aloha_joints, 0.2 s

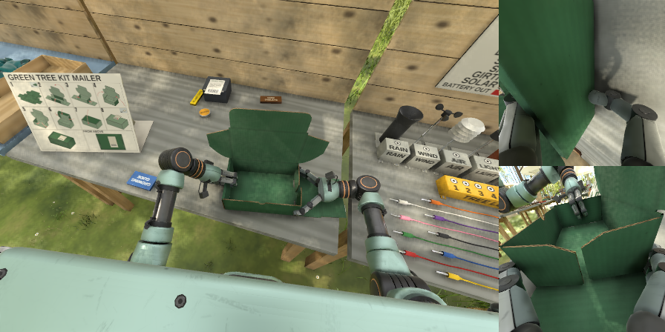R joints 10 13 70 91 -94 -2, 455 -107 35, -3 98 -19, 99 1 -14, 126, tips 0 -90 135, 12 92 135, -12 94 134. L joints 1 3 107 38 -93 -86, 462 119 23, 20 -57 -80, 12 82 -55, 16, tips 0 17 128, 12 -16 130, -12 -15 130. Torso joints 711. Base. Head 7 56. Camera 122 8 660, 55 7 -83, 12 -99 0
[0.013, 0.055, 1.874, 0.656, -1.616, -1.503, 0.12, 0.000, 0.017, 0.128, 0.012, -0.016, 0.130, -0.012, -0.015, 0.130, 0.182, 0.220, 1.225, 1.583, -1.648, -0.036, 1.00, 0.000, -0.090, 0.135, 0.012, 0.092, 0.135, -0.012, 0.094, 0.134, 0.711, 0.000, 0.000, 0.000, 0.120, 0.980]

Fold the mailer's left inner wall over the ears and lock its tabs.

[0.014, 0.149, 1.811, 0.892, -1.545, -1.535, 0.00, 0.000, 0.006, 0.123, 0.012, -0.008, 0.126, -0.012, -0.008, 0.126, 0.182, 0.218, 1.215, 1.581, -1.647, -0.040, 1.00, 0.000, -0.083, 0.139, 0.012, 0.088, 0.137, -0.012, 0.088, 0.137, 0.711, 0.000, 0.000, 0.000, 0.118, 0.980]
